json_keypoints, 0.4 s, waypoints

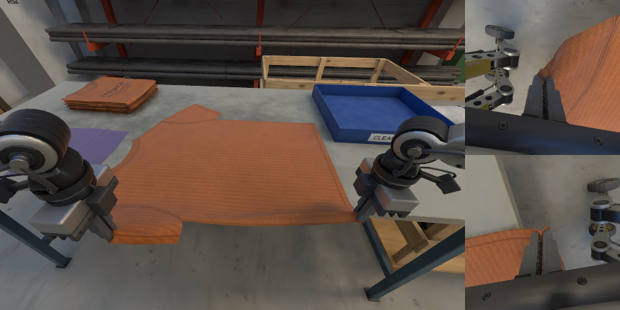R 400 -260 865, 0 0 -100, -100 -2 0, 4. L 283 261 910, 0 0 -100, 100 1 0, 3. Base. Head 6 41. Camera 124 8 1260, 75 7 -66, 10 -100 0
{"right": {"points": [399.7, -259.9, 984.8, 411.6, -259.6, 864.7, 387.4, -260.0, 864.8]}, "left": {"points": [283.7, 261.2, 1030.0, 295.0, 261.6, 910.0, 271.6, 261.3, 910.1]}, "base": [0.0, 0.0, 0.000], "head": [0.099, 0.722]}

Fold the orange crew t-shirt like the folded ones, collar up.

{"right": {"points": [415.4, -259.5, 1002.6, 422.6, -259.5, 882.3, 400.3, -259.8, 883.0]}, "left": {"points": [317.6, 261.9, 1075.8, 326.2, 262.0, 955.6, 304.6, 261.7, 956.0]}, "head": [0.097, 0.722]}
